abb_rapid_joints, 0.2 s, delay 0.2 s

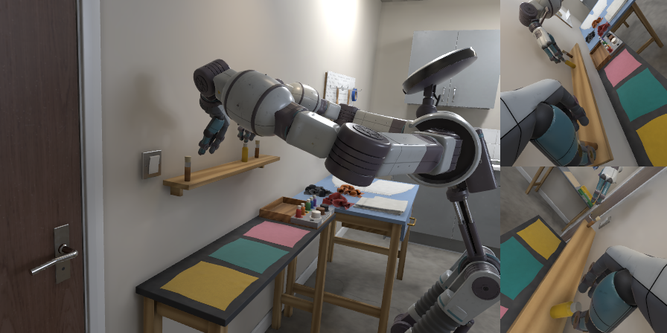R joints 118 29 -78 85 100 -65 -37, 807 37 1242, 31 -2 -95, 4 100 0, 36, tips 22 30 153, 30 86 155, 6 87 155. L joints 117 75 -74 86 118 -79 -74, 706 518 1256, 36 6 -93, -17 99 0, 38, tips 21 -28 154, 30 -87 155, 6 -87 155. Torso joints 487. Base. Camera 51 1520 1437, 44 -88 -19, -89 -46 6
T_ROB_R: MoveAbsJ [118.0,28.9,-78.5,84.6,100.1,-64.8,-37.4], vmax, fine, tool0;
T_ROB_R: g_MoveTo 35.8;
T_ROB_R: Set_thumb [21.7,30.0,153.3];
T_ROB_R: Set_index [29.6,85.8,155.1];
T_ROB_R: Set_middle [5.6,86.6,154.8];
T_ROB_L: MoveAbsJ [116.7,75.0,-74.0,85.7,117.8,-78.8,-74.5], vmax, fine, tool0;
T_ROB_L: g_MoveTo 38.4;
T_ROB_L: Set_thumb [21.0,-28.1,153.6];
T_ROB_L: Set_index [29.9,-86.7,155.0];
T_ROB_L: Set_middle [5.7,-87.1,154.6];
Set_torso [487.1];
Set_base [0.0,0.0,0.0];

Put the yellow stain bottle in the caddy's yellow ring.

T_ROB_R: MoveAbsJ [116.6,29.1,-78.9,85.0,99.1,-63.6,-37.7], vmax, fine, tool0;
T_ROB_R: g_MoveTo 39.3;
T_ROB_R: Set_thumb [21.6,27.8,153.3];
T_ROB_R: Set_index [29.6,87.8,155.1];
T_ROB_R: Set_middle [5.6,88.5,154.8];
T_ROB_L: g_MoveTo 38.3;
T_ROB_L: Set_thumb [21.1,-28.2,153.6];
T_ROB_L: Set_index [29.9,-86.9,155.0];
T_ROB_L: Set_middle [5.7,-87.0,154.6];
Set_base [-0.1,-0.2,0.0];
